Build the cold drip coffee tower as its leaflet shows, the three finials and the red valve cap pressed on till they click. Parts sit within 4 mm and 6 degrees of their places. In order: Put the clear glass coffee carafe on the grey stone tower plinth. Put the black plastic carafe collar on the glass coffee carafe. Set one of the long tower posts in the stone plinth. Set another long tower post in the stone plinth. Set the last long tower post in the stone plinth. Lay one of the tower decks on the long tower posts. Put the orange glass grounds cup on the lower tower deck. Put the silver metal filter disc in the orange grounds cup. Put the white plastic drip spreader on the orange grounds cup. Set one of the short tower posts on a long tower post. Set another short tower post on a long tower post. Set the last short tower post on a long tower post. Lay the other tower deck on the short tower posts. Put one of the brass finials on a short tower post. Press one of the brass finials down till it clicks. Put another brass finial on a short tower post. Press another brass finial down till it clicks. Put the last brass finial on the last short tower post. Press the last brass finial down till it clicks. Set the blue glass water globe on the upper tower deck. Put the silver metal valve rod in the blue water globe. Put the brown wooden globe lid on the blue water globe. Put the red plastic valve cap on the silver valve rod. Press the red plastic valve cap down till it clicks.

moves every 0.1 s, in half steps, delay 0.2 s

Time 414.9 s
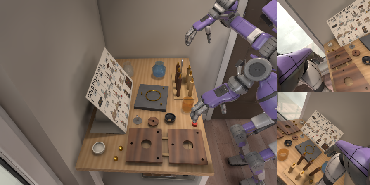C543 R572628484500600500400500490096t515488623i521606624m504606625r487607622e629621540 L555637369500600500600500510096t515512623i521394624m504394625r487393622e622624320

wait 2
R502502496496500498500
R503504488490502497500
R504508479481502496500
R505510471475504495500
R508508465469506492500
R511508460460508489500
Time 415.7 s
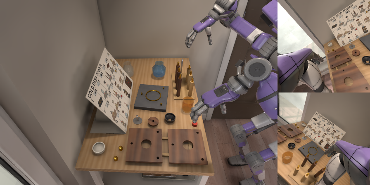C543 R572630480502599490400501491096t515488623i521606624m504606625r487607622e629622541 L555637369500600500600500510096t515512623i521394624m504394625r487393622e622624320

R517506454452510486500
R520502447447512480500
R522494445441516475500
R524486445436520469500
R526476445429522462500
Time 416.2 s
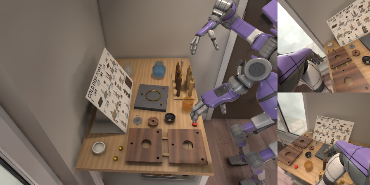C543 R577630466513585449401513498096t515488623i521606624m504606625r487607622e632626543 L555637369500600500600500510096t515512623i521394624m504394625r487393622e622624320

R524466451424524453500
R523456457421526445500
R516448468418528437500
R508442481417528429500
R497436494414528422500
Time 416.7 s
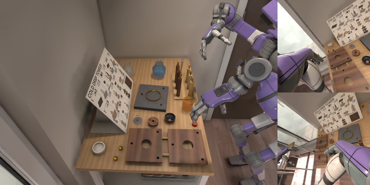C543 R584619450519523405416554497096t515488623i521606624m504606625r487607622e639631546 L555637369500600500600500510096t515512623i521394624m504394625r487393622e622624320

R487434508411528414500
R476432519406524407500
R465432524399518399500
R453436530397510396500
R441444531392502390500
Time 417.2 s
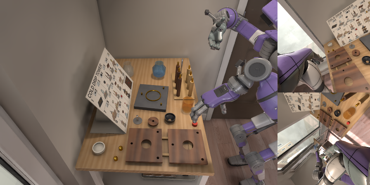C543 R579598452478442422471581449096t515488623i521606624m504606625r487607622e648633549 L555637369500600500600500510096t515512623i521394624m504394625r487393622e622624320

R435462528396494392500
R432482522398492391500
R433506516402490391500
R438526507404490393500
R443546499408490390500e458502487
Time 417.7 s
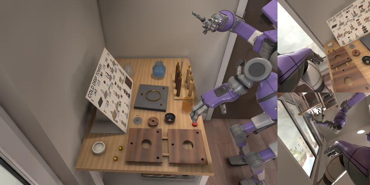C543 R559588462412456482522497402096t515488623i521606624m504606625r487607622e643634548 L555637369500600500600500510096t515512623i521394624m504394625r487393622e622624320

R454562487414492391500e462496484
R471572477423496392500e462498484
R486580469429498392500e464498484
R500580468437502397500e466496482
R513576476450510401500e470494483
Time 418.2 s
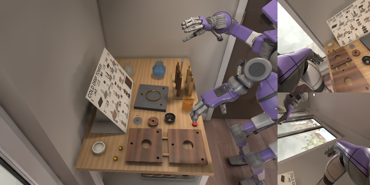C543 R547608459413544476476422442096t515488623i521606624m504606625r487607622e632635544 L555637369500600500600500510096t515512623i521394624m504394625r487393622e622624320

R521568493469518411500e476486487
R524550517492522431500
R523532540508524449500
R525518553518524462500
R527508557520520469500e506474499
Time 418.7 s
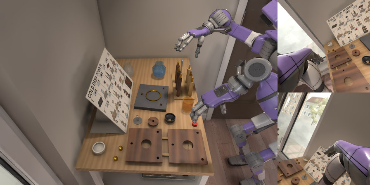C543 R553627458463586465416453474096t515488623i521606624m504606625r487607622e625632540 L555637369500600500600500510096t515512623i521394624m504394625r487393622e622624320

R529504557521516473500e508474501
R531502555521514475500e508476501
R532500549519512478500
R533496542516510480500
R531496537514510482500
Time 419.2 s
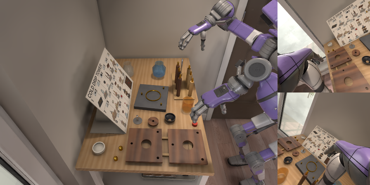C543 R562629473484598487403482483096t515488623i521606624m504606625r487607622e626626540 L555637369500600500600500510096t515512623i521394624m504394625r487393622e622624320

R528498529512508484500
R523498523510504487500
R518496518507502491500
R512496513505502493500
R505500507e504494502
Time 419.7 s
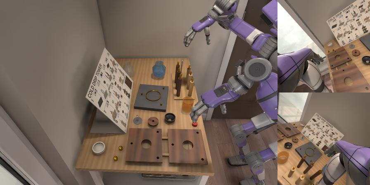C543 R570629482498600498401498489096t515488623i521606624m504606625r487607622e627624540 L555637369500600500600500510096t515512623i521394624m504394625r487393622e622624320

Re504496502
R500500500
hold
hold
hold
Rr500496501
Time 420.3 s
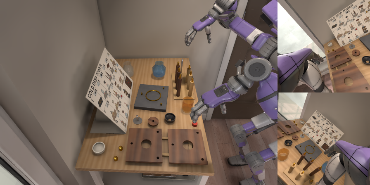C543 R572628484500600500401500490096t515488623i521606624m504606625r487607622e628623540 L555637369500600500600500510096t515512623i521394624m504394625r487393622e622624320

Ri501500500m501500500r500476499
Ri502500500m502500500r501442481
Ri502500500r502441455
Rr503462450
Rr502489467
Rr501499489
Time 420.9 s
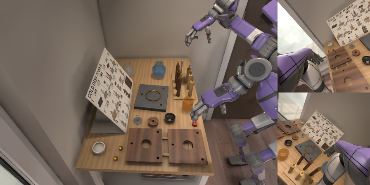C543 R572628484500600500401500490096t515488623i523606624m506606625r489543590e628623540 L555637369500600500600500510096t515512623i521394624m504394625r487393622e622624320

Rr500500495
Rr500501496
Re500500500 Le487522508
Le476544515
R500500500 Le476546517
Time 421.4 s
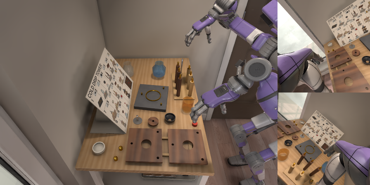C543 R572628484500600500401500490096t515488623i523606624m506606625r490540567e628623540 L555637369500600500599500510096t515512623i521394624m504394625r487393622e622624320

Le478540519
Le475542525
Le473544529
Le479534525
hold
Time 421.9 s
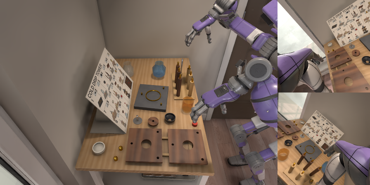C543 R572628484500600500401500490096t515488623i523606624m506606625r490540566e628623540 L555637369500600500600500510096t515512623i521394624m504394625r487393622e616635325

hold
hold
hold
R500488496t500502501i501495501m500498500 L490508487500504502500
R499476490t500507501i501489501m500492500 L483516472501510506500e523504473
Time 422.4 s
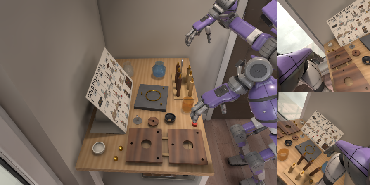C543 R572628484500600500401500490096t515488623i523606624m506606625r490540566e628623540 L555637369500600500599500510096t515512623i521394624m504394625r487393622e613640328

R497476474t500511501i500486501m500488500 L472522455503514510500e537512459
R495482458t500513501i500490500m500488500 L465528444506516513500
R491490439t500505500i500496500m500495500 L458536433508520515500
R489498423t500505500i500498500m500495500 L453540425506522517500
R491500427t500504500i500498500m500498500e459474459 L457540425506524517500e537542475
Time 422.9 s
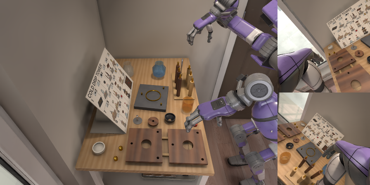C543 R571623477500600500401500490076t515500625i524590625m506594625r490540566e623619536 L548642358492600503600508498096t515512623i521394624m504394625r487393622e620643321

R493500438t500514500i500493500m500493499r500500498e467478464 L465540428506524517500
R494500454t500502500i500499500m500499500r499500500e474484469 L478538438506522519500
R496502468t500498500i500502500m501499500r500500501e483490480 L490538449506520517500
R498500484r500500501 L505538459506520515500
L518536468506522515500
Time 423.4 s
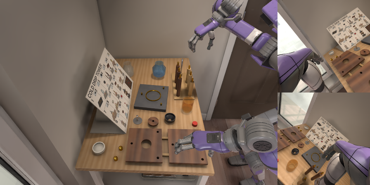C543 R569624460500600500401500490064t515509625i524587626m506589625r490540566e612614526 L538653340478597512594525477096t515512623i521394624m504394625r487393622e630653314

L533534476506520515500
L547532486506518513500
L562534497506520513500
L573534505506520513500
L580532511505518511500
